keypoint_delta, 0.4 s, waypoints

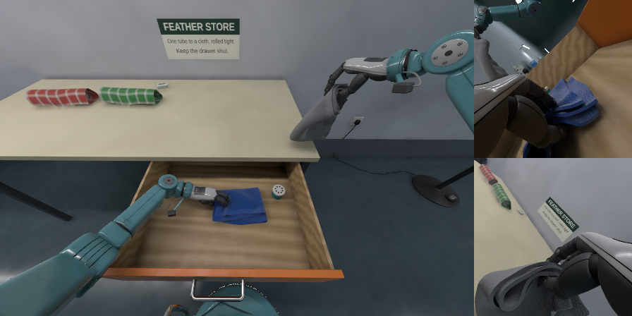R 293 235 469, -22 93 31, -53 -38 76, 4, tips 20 36 124, 26 56 125, 3 54 124. L -67 622 289, 51 86 -1, -86 51 1, 21, tips 14 -30 124, 21 -66 125, 4 -67 126. Base. Head 0 49. Camera 1268, 0 75 66, 100 0 0

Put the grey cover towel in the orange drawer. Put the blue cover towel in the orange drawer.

R500500500498498504503502497t500532485i494481491m501490495 L497498500475514501521489501t499518500i500491500m500493499 B500500500
